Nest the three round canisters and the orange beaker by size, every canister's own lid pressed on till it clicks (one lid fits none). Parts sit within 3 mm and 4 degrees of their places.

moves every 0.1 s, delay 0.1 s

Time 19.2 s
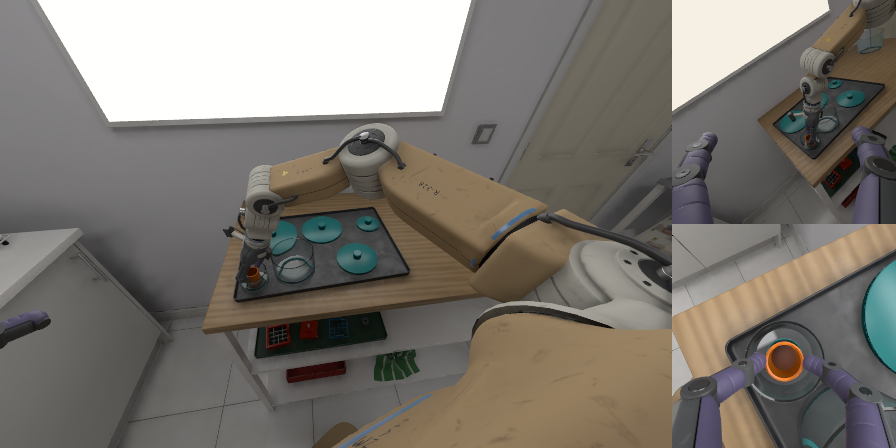C539 R438629352465593512534500594034t500475646i500525646e513541335 L417543279526530592585538464126t500575646i500426647e370552184 E462539

Ri500502500
Rt500499500
Rt500499500
hold
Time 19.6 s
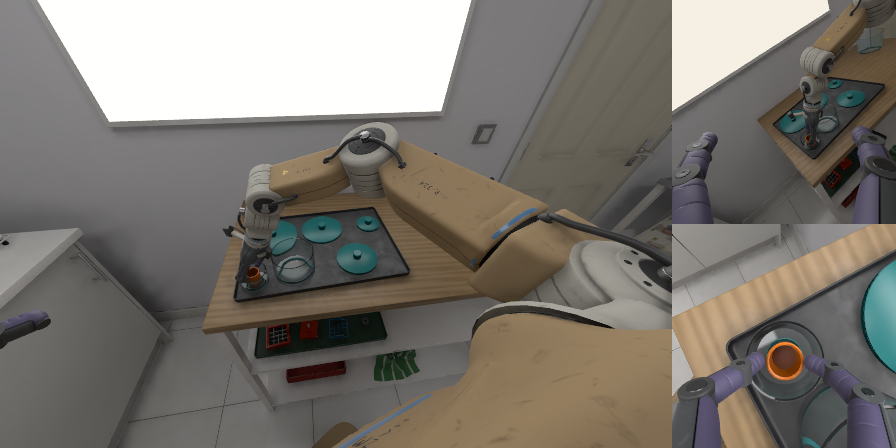C539 R439629352465593512534500594038t500473646i500528646e513541335 L417543279526530592585538463126t500575646i500426647e370552184 E462539

R502496500
R502484500t500499500
R504470501500501500500
R509459505501506500500
R516453509501511500500i500501500
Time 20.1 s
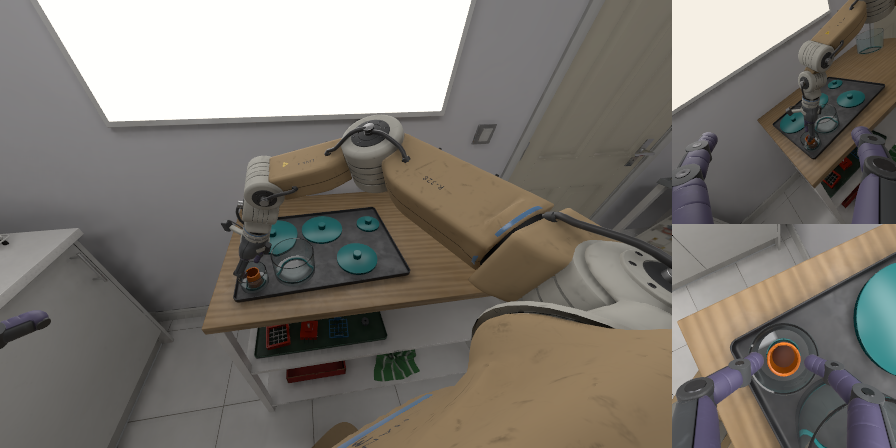C539 R439625352465593513534500594039t500472646i500528646e514537335 L417543279526530592585538463126t500575646i500426647e370552184 E462539

R526458517500513500500
R535468524500514500500
R542483530500514500500
R545496532500514500500
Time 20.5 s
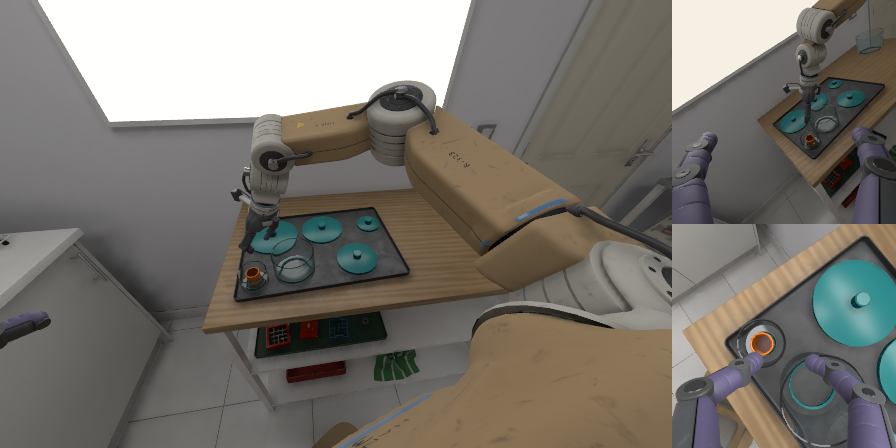C539 R447607358467593519548499588040t500472646i500528646e524527338 L417543279526530592585538463126t500575646i500426647e370552184 E462539

R545505533500514500500
R545509533501514500500
R544512532501514500500
R544511531501514501500
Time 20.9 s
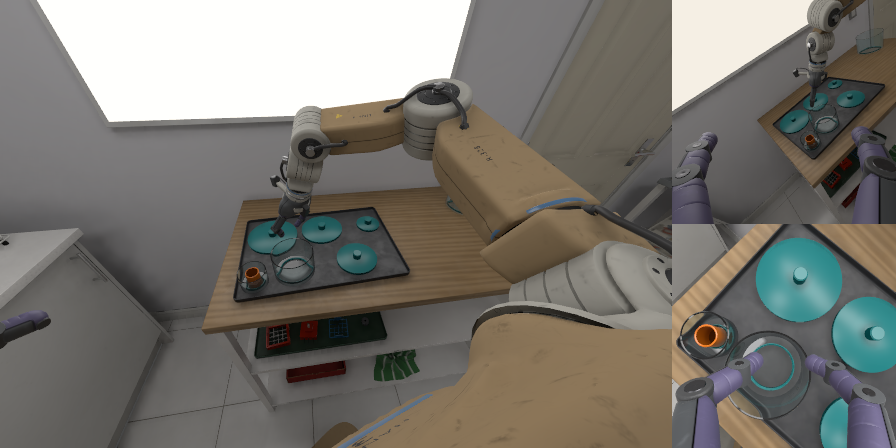C539 R467607373472592526567499574040t500472646i500528646e537528342 L417543279526530592585538463126t500575646i500426647e369552184 E462539

R545512532501514501500
R544512532501513500500
R544512532500514500500
R544511532500514500500e516507501
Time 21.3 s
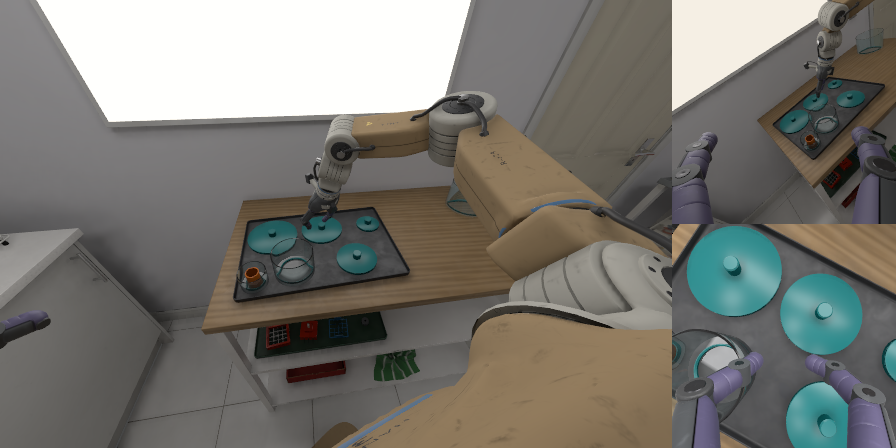C539 R483612386476592532579500561040t500472646i500528646e549532344 L417543279526530592585538463126t500575646i500426647e369552184 E462539

R543511532501514500500e512507501
R543511532502514500500
R544511532501514500500
R545512532501514500500
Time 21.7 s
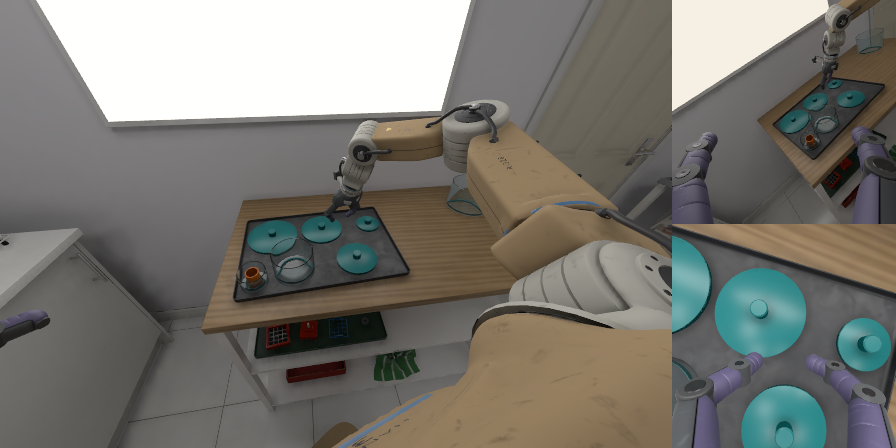C539 R503618402484592537591500542040t500472646i500528646e556535345 L417543279526530592585538463126t500575646i500426647e369552184 E462539

R542511531501513501500
R539510528502512501500
R533508524501511500500
R525505518501508500500
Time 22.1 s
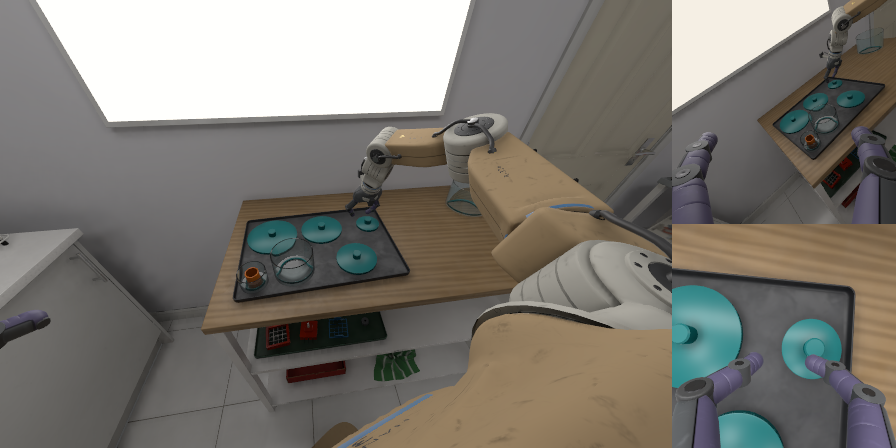C539 R521623415490591539597500523040t500472646i500528646e558540345 L417543279526530592585538463126t500575646i500426647e369552184 E462539

R513501508501504500500
R505499501
hold
hold
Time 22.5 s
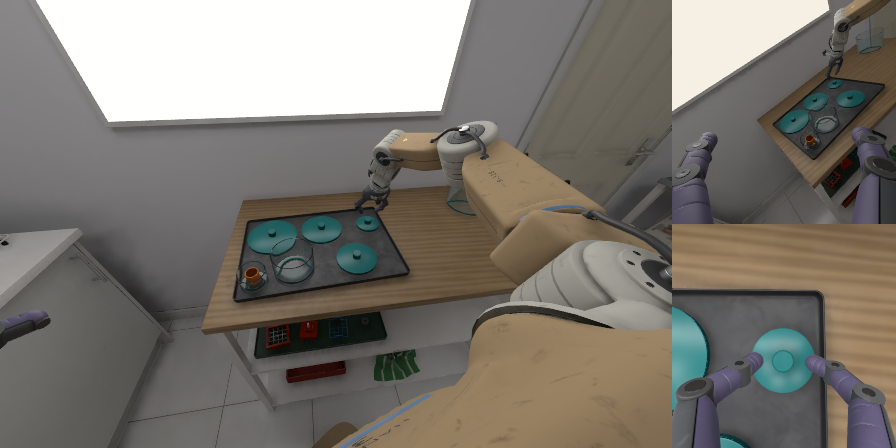C539 R528625421493591540599500516040t500472646i500528646e557543345 L417543279526530592585538463126t500575646i500426647e369552183 E462539

hold
hold
R499498498
R498498497
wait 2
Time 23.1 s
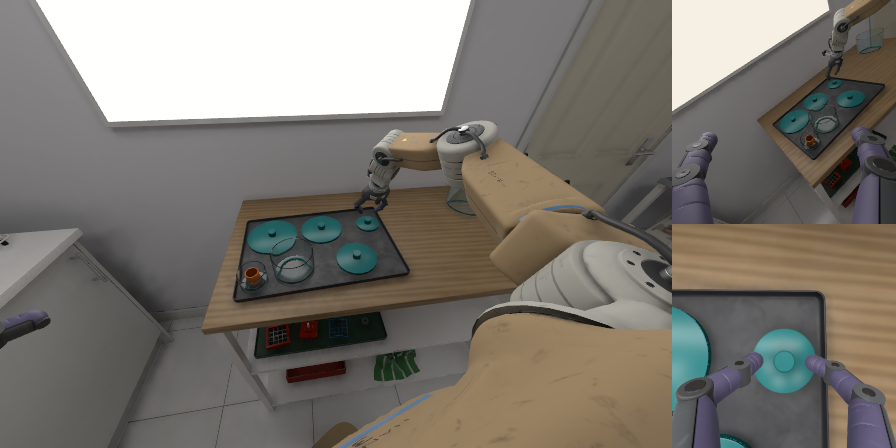C539 R528625421493591541599500516040t500472646i500528646e557543345 L417543279526530592585538463126t500575646i500426647e369552184 E462539

R501500498
R501511497t500503500i500496500
R502522497t500510497i500485496
R502524497t500504499i500494499
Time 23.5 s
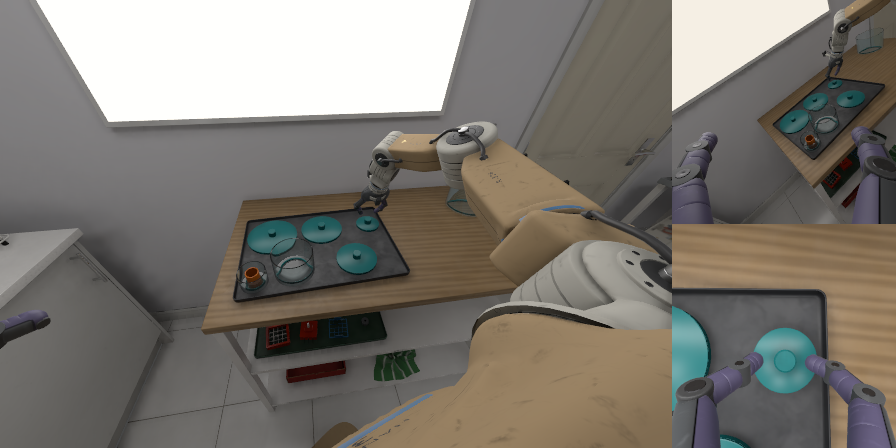C539 R528626420493591541599500516040t500472646i500528646e557544346 L417543279526530592585538463126t500575646i500426647e369552184 E462539

R501519498t500512497i500483495
R500511498t500496502i500506502
Rt500495502i500507503
Rt500493502i500509503
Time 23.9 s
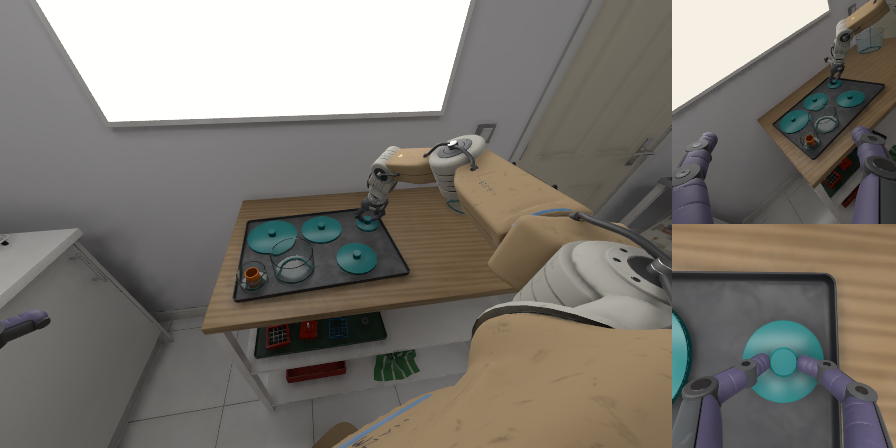C539 R528636420493591541599500516024t500479644i500519644e555549346 L417543279526530592585538463126t500575646i500426647e369552184 E462539

Rt500497501i500505501
R501498498i500502500
Rt500501500i500501500
Rt500506500i500495500
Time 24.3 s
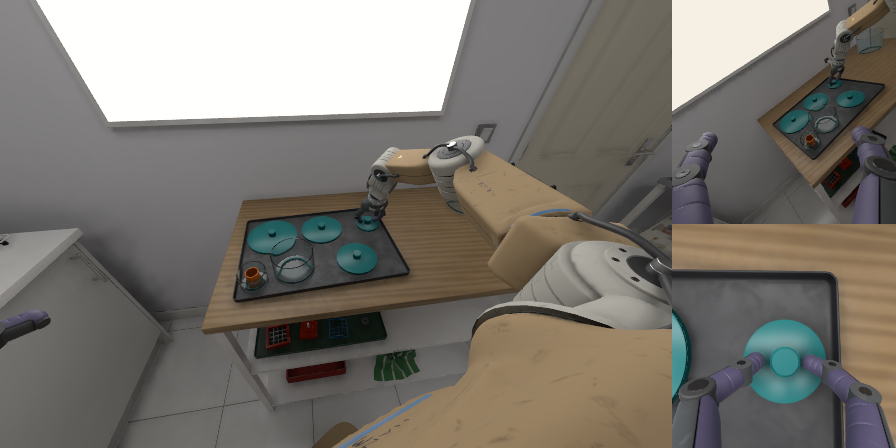C539 R528636420493591541599500516036t500473646i500526647e555549346 L417543279526530592585538463126t500575646i500426647e369552184 E462539

hold
Rt500506500i500495500
Rt500506500i500495500
Rt500506500i500495500
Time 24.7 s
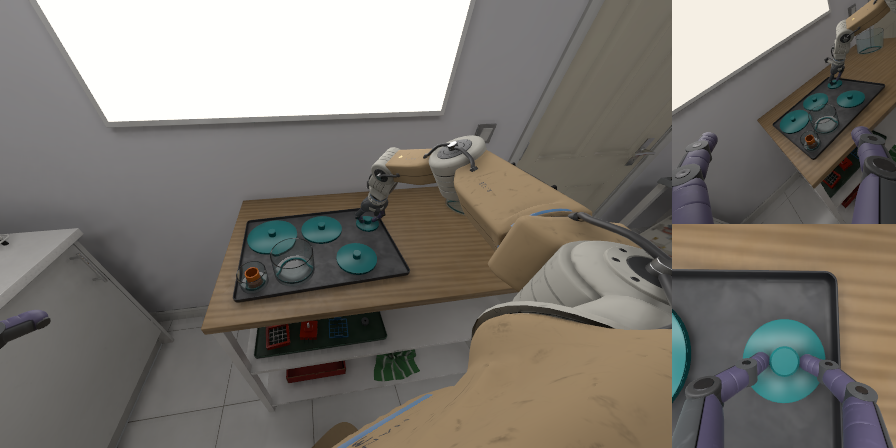C539 R528636420493591541599500516028t500478646i500522647e555549346 L417543279526530592585538463126t500575646i500426647e369552184 E462539

Rt500502499i500499499
Rt500511495i500483493
Rt500521490i500468485
Rt500522489i500468484
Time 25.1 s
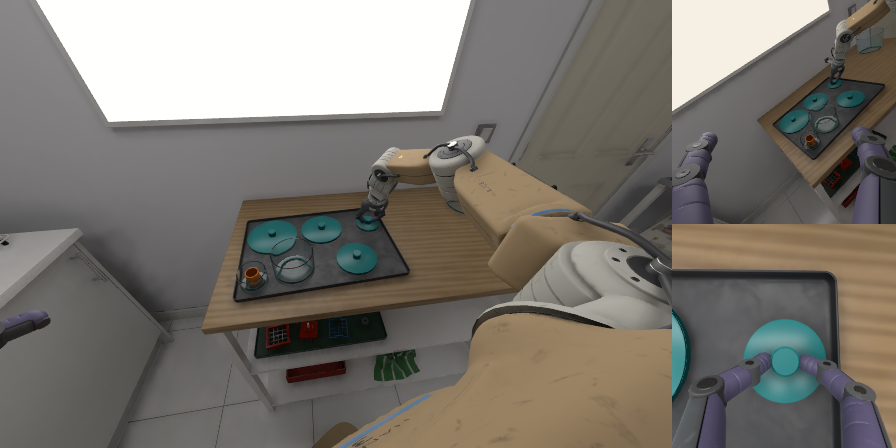C539 R528636420493591541599500516022t500482646i500520646e555549346 L417543279526530592585538463126t500575646i500426647e369552184 E462539

Rt500515494i500477491
R499491497t500512495i500481493
R496480495
R490470490500497500500
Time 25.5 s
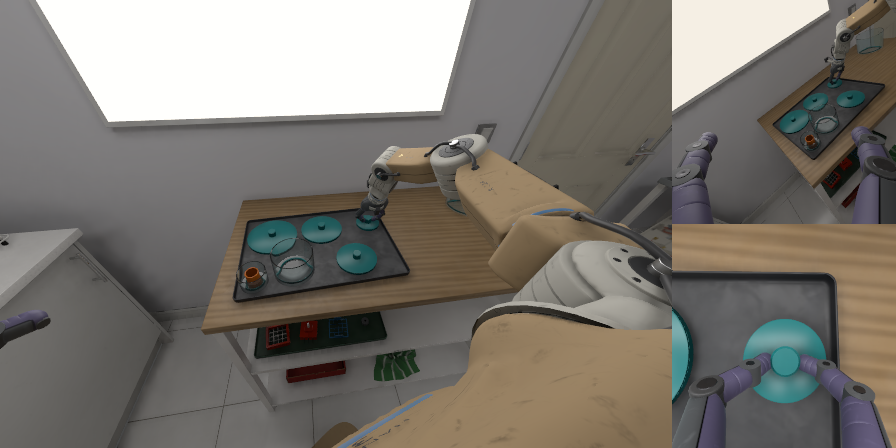C539 R528635420493591541599500516021t500482645i500520646e556548346 L417543279526530592585538463126t500575646i500426647e369552184 E462539

R481465483500493499500t500514495i500479492
R473467476500491499500
R466472472500490500500t500517493i500475489
R462479469499490500500t500520492i500471487
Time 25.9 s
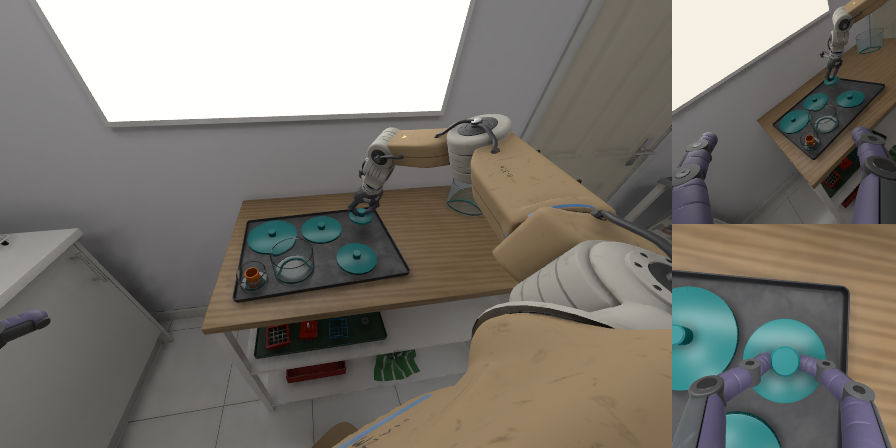C539 R519621412490591541597499526021t500482646i500519646e560540345 L417543279526530592585538463126t500575646i500426647e369552184 E462539

R461484468499490500500t500522490i500468484
R460487468499489500500t500525488i500464481
R459489468500489500500t500527486i500461478e481490500
R461490467500490500500t500525488i500464481
